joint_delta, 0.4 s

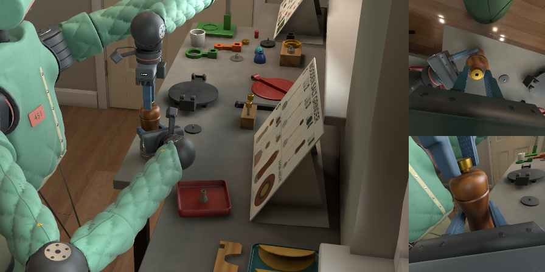R joints 82 50 -88 130 -22 47 -79, 457 16 84, -57 80 -19, 81 58 0, 48. L joints 110 34 -82 133 115 -92 -75, 458 15 172, 0 0 -100, -7 100 0, 34. Torso joints 434. Camera 902 -1561 1020, -16 85 -50, 98 19 2

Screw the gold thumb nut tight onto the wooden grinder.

R500500500500499500500489 L567506433499522555987500
